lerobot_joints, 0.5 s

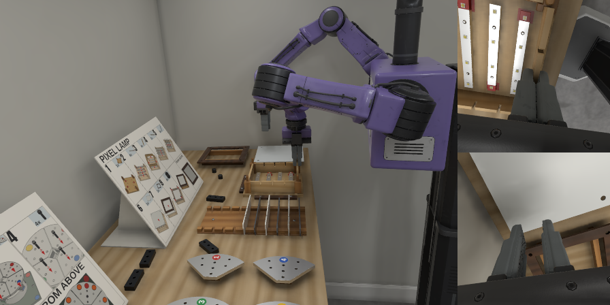R joints 143 19 0 94 -5 -58 18, 531 -341 131, 0 0 -100, 0 100 0, 23. L joints 106 7 71 107 -55 -83 -142, 355 -63 88, 0 -1 -100, -99 -17 0, 5. Torso joints 777. Base. Camera 169 1060 531, 34 -88 -33, -94 -33 -8
{"right_j1.pos": 143.4, "right_j2.pos": 19.2, "right_j3.pos": 0.4, "right_j4.pos": 94.1, "right_j5.pos": -5.1, "right_j6.pos": -57.7, "right_j7.pos": 17.5, "right_grip.pos": 25, "left_j1.pos": 106.1, "left_j2.pos": 7.5, "left_j3.pos": 71.5, "left_j4.pos": 106.8, "left_j5.pos": -54.9, "left_j6.pos": -82.7, "left_j7.pos": -141.7, "left_grip.pos": 6, "t1.pos": 777.3, "forward.pos": 0.0, "left.pos": 0.0, "turn_left.pos": 0.0}

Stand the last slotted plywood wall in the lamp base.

{"right_j1.pos": 143.4, "right_j2.pos": 19.2, "right_j3.pos": 0.4, "right_j4.pos": 94.1, "right_j5.pos": -5.1, "right_j6.pos": -57.7, "right_j7.pos": 17.5, "right_grip.pos": 25, "left_j1.pos": 105.4, "left_j2.pos": 7.2, "left_j3.pos": 70.7, "left_j4.pos": 106.7, "left_j5.pos": -56.2, "left_j6.pos": -81.8, "left_j7.pos": -141.7, "left_grip.pos": 0, "t1.pos": 777.3, "forward.pos": 0.1, "left.pos": 0.0, "turn_left.pos": 0.0}
